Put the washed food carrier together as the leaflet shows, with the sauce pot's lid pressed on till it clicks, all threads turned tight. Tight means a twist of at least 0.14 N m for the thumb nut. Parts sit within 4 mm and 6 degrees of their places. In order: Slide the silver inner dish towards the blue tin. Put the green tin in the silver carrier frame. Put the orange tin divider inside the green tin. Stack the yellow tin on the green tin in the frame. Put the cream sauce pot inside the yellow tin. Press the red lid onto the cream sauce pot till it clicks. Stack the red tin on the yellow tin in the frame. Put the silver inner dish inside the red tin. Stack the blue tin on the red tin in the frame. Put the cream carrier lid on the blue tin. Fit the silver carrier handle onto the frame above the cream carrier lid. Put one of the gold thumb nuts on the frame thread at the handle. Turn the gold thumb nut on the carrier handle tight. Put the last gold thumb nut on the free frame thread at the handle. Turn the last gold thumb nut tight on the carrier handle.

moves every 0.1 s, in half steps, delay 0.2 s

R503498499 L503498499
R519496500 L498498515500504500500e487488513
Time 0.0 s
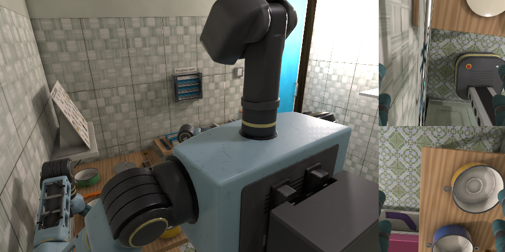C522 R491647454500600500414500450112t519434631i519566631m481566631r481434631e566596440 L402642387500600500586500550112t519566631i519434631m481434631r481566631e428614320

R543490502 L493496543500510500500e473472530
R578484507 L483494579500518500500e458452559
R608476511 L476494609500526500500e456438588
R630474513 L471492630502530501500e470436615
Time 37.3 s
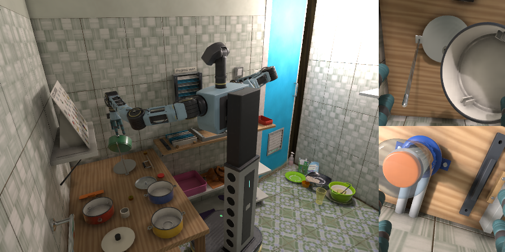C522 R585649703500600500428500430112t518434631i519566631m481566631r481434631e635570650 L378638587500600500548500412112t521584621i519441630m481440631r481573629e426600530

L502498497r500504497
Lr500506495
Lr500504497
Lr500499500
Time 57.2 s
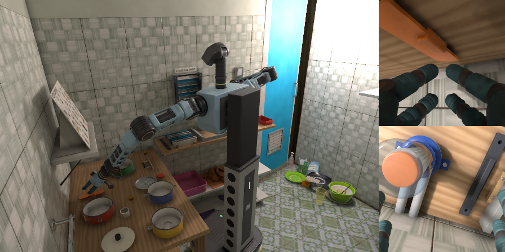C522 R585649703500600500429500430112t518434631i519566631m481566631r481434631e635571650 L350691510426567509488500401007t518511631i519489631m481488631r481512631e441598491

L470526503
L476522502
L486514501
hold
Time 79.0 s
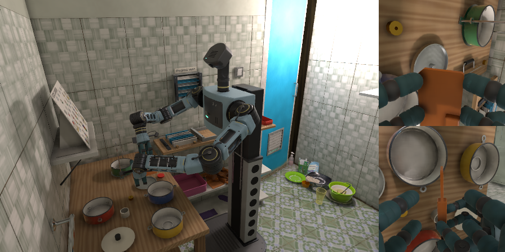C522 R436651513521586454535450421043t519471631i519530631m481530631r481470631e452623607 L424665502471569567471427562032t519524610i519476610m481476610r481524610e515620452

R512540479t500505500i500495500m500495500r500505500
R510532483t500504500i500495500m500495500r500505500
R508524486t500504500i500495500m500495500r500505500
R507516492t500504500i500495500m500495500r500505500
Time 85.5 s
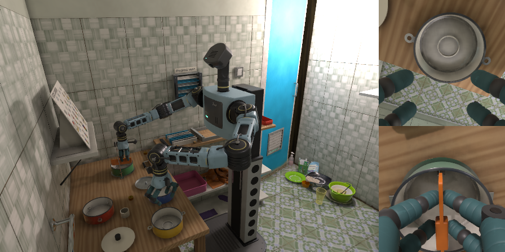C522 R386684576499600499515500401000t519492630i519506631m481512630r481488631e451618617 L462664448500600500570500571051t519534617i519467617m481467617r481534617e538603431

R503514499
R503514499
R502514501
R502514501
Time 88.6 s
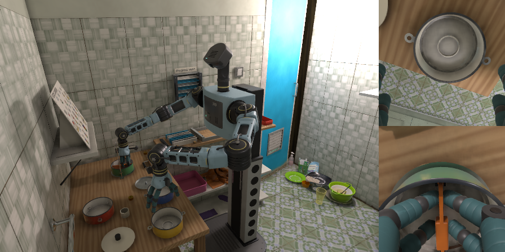C522 R386694576499600499515500401000t518492630i519506631m481512630r481488631e452621613 L463664448500600500571500571112t519565631i519435632m481435631r481565631e538603432

R503486502t500497500i500503500m500503500r500497500 L506568525498544499500t500489500i500510500m500511500r500489500
R503470502t500495500i500505500m500505500r500495500 L506572525497546501500t500489500i500510500m500511500r500489500
R508446507t500490500i500512499m500508500r500492500 L506554520499534502500t500496500i500510500m500510500r500491500
R516426516t500492500i500510499m500506500r500494500 L505530510t500496500i500503500m500504500r500496500
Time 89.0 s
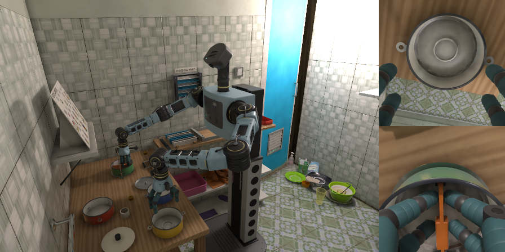C522 R386693576499600499515500401005t518489631i519510631m481515631r481485631e452621614 L463673451500600500583500556085t519549631i519448632m481449632r481551631e537605432

R532414533i500507500m500501500r500498500 Lt500497500i500503500m500504500r500496500
R543408549m500499500r500501500 L503502502t500497500i500503500m500504500r500496500
R553406562499500497500 Lt500486499i500522498m500522498r500478498
R556406566 L502498501500500500500t500495500i500506500m500507500r500493500
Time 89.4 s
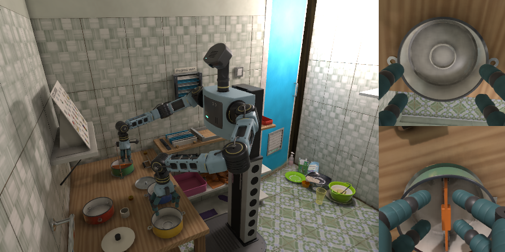C522 R389680580498600499515500401022t519481631i519519631m481520631r481480631e453618624 L463677452500600500587501549075t519545631i519454632m481455632r481545631e537607433

R552416561502500497500 Lt500502500i500498500m500497500r500504500
R544430552 Li500491500m500490500
R529454534 Lr500508500
hold
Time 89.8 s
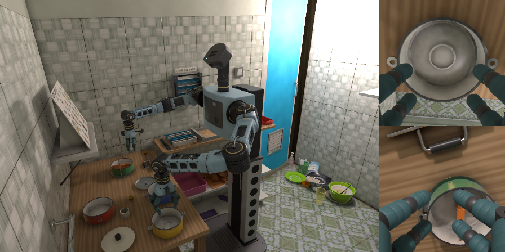C522 R397667590499600500515500401022t519481631i519519631m481519631r481481631e458612638 L463677452500600500587500549067t519542631i519459632m481460632r481541632e536607433

R508490507
hold
hold
hold
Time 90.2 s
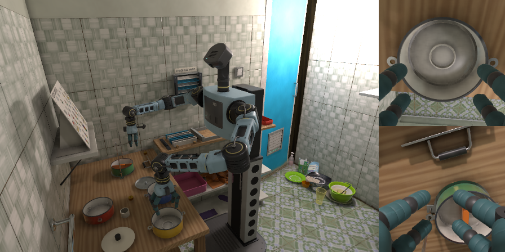C522 R399664592500600500515500401022t519481631i519519631m481519631r481481631e459611641 L463677452500600500587500549071t519544631i519457631m481457631r481544631e536607433

hold
hold
L504500500
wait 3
L503514499
L503530499
L503548499
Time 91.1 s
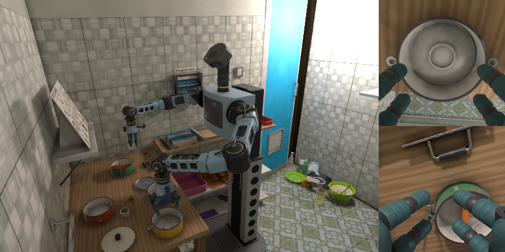C522 R399664592500600500515500401022t519481631i519519631m481519631r481481631e459611641 L464677452500600500587501549071t519544631i519456631m481457631r481544631e537607433

L502560501
L502564501501502498500
L502560501
L503552499
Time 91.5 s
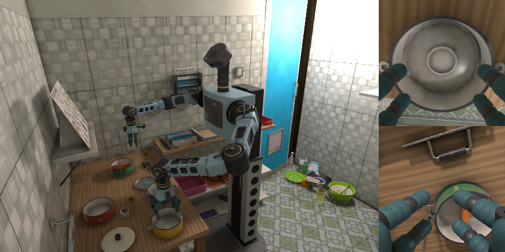C522 R399664592500600500515500401022t519481631i519519631m481519631r481481631e459611641 L464684452500600500587500549071t519544631i519456631m481456631r481544631e536609434

L502542501
L503534499
L502524501501500503500
L502514501
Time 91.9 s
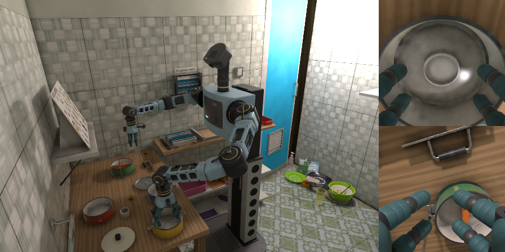C522 R399664592500600500515500401022t519481631i519519631m481519631r481481631e459611641 L464693452501600500588499548071t519544631i519456631m481456631r481544631e534614436

hold
hold
L503500499
hold
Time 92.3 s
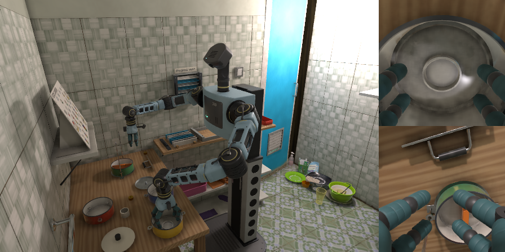C522 R399664592500600500515500401022t519481631i519519631m481519631r481481631e459611641 L464695452500600500588500548071t519544631i519456631m481456631r481544631e534615436

hold
Lt500514500i500490500m500490500r500509500
Lt500512501r500510500
Lt500512501i500490500m500491500r500510500
Lt500511500i500492500m500492500r500508500
Lt500512499r500508500
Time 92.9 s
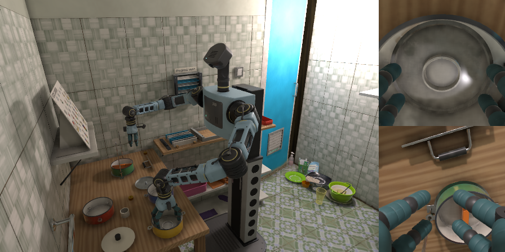C522 R399664592500600500515500401022t519481631i519519631m481519631r481481631e459611641 L464695452500600500588500548092t519556632i519448632m481448631r481552632e534615436

Lt500515496i500494499m500493499r500508499
Lt500522491i500491498m500489498r500508499
Lt500530484i500486496m500484496r500509498
Lt501530484i500483495m500481495r500511497
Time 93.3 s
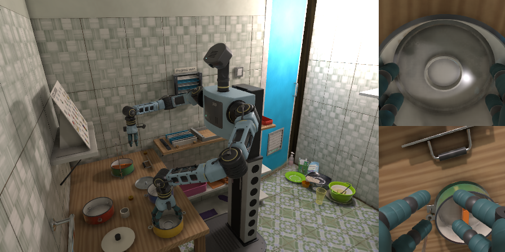C522 R399664592500600500515500401022t519481631i519519631m481519631r481481631e459611641 L464695452500600500588500548095t518559634i519448633m481449633r481559632e535614436

Lt502527485m500481495r500514495
Lm500481495r500517493
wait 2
R514480485500492500500 L503490502i500485496m500487496r500512496
R530458466500484500500 L504474500502500497500i500483495r500514494
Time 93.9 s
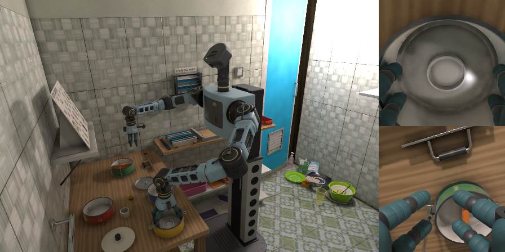C522 R399664592500600500515500401022t519481631i519519631m481519631r481481631e459611641 L463695452499600500588501548095t518562633i519451633m481451634r481561632e535614436

R547432444500472500500 L504444500502508497500i500481495r500517492e501476491
R560414431500466500500 L505418499502516497500i500481496m500482496r500518491e504462486
R570402423500460500500 L505390496501526498500i500481496r500518491
R573396418498458499500 L505374496501534498500i500481496m500481496
